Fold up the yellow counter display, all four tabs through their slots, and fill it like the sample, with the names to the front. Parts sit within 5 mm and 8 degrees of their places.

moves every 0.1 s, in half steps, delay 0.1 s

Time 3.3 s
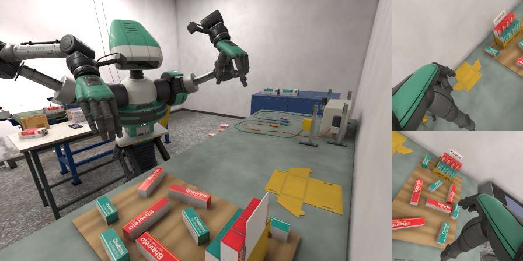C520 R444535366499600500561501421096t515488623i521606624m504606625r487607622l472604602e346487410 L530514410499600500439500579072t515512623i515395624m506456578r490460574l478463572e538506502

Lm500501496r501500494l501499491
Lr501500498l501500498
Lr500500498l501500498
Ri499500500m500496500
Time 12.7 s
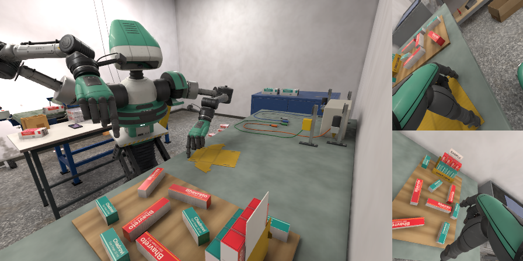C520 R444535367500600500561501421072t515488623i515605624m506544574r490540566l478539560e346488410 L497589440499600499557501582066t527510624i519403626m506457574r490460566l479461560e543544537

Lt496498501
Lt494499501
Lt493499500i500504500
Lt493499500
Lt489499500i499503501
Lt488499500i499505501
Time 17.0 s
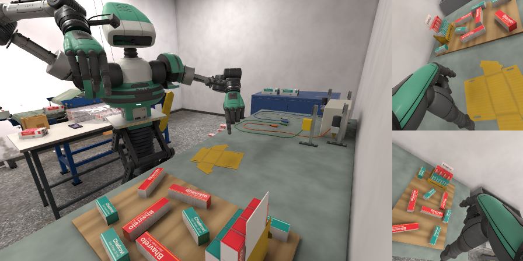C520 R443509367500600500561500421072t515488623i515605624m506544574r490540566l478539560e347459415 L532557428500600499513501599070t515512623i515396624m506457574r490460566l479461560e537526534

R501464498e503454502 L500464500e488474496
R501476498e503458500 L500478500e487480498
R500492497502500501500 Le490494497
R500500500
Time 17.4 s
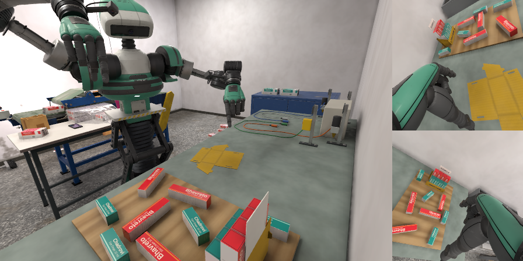C520 R444503366500600500561500421072t515488623i515605624m506544574r490540566l478539560e348451415 L532552428500600499513501599070t515512623i515396624m506457574r490460566l479461560e535522533

R500504500
hold
hold
hold
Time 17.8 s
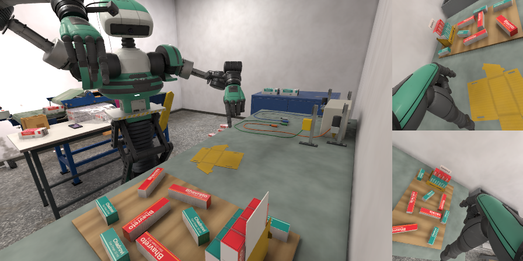C520 R444504366499600501561501421072t515488623i515605624m506544574r490540566l478539560e348451415 L532553428500600499513501599070t515512623i515396624m506457574r490460566l479461560e535523533

B499500501
B494502511
B484505528
B474508546
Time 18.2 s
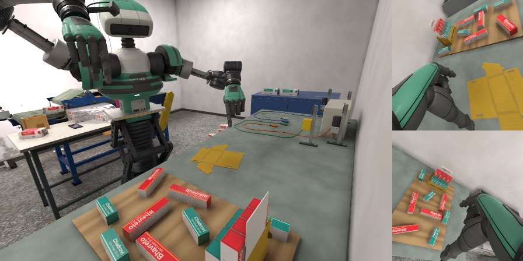C520 R448505368499600501564502423072t515488623i515605624m506544574r490540566l478539560e350451415 L533553433500600500509500600070t515512623i515396624m506457574r490460566l479461560e533523540

B467509556
B467509557
L496496505500500500500 B473508547
B484505530
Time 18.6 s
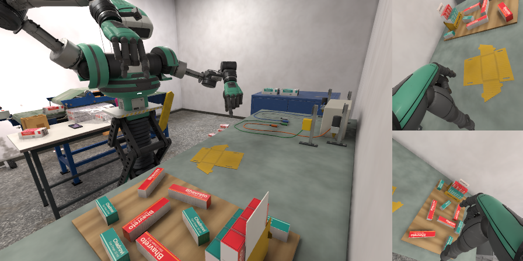C520 R462503390499600500575501434072t515488623i515605624m506544574r490540566l478539560e359451417 L537552466500600499494501600070t515512623i515396624m506457574r490460566l479461560e521522569

hold
hold
hold
hold
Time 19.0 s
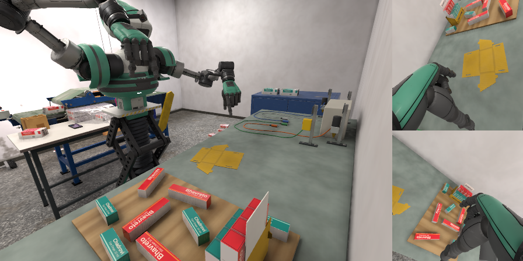C520 R464504389499600501576501435072t515488623i515605624m506544574r490540566l478539560e360451417 L537553467499600500492500600070t515512623i515396624m506457574r490460566l479461560e519523572

hold
hold
hold
hold
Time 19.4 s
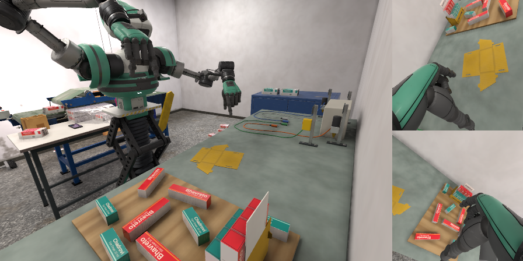C520 R464503391499600500576501435072t515488623i515605624m506544574r490540566l478539560e360451418 L537552469500600500492500600070t515512623i515396624m506457574r490460566l479461560e519522572

hold
hold
hold
hold
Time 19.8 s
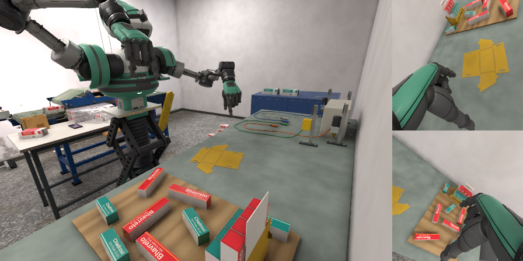C520 R464504390499600501576501435072t515488623i515605624m506544574r490540566l478539560e360451418 L537552468500600500492500600070t515512623i515396624m506457574r490460566l479461560e519523572

hold
hold
hold
hold
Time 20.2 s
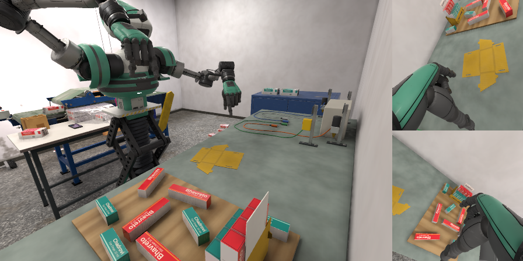C520 R464504390499600501576501435072t515488623i515605624m506544574r490540566l478539560e360451418 L537552468500600500492500600070t515512623i515396624m506457574r490460566l479461560e519522572

hold
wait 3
R498500499
R494500495
R482500484500502500500
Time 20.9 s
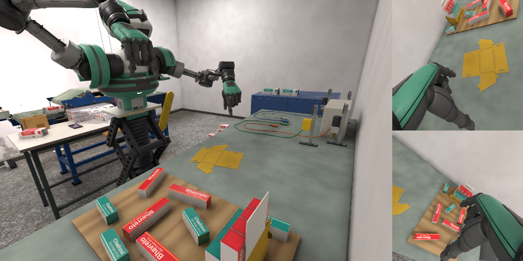C520 R463504390499600501576501435072t515488623i515605624m506544574r490540566l478539560e360451417 L537552468500600500492500600070t515512623i515396624m506457574r490460566l479461560e519522572

R466502469499502502500
R450508457499504502500
R436514449500504503500
R425524446502502504500
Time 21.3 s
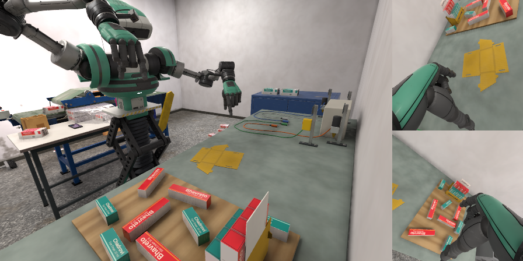C520 R454505382498600500574502433072t515488623i515605624m506544574r490540566l478539560e352458416 L537552468500600500492500600070t515512623i515396624m506457574r490460566l479461560e519522572

R418534446502500507500
R418550453507498508500
R423564462510494507500
R435580476511488508500e462596491
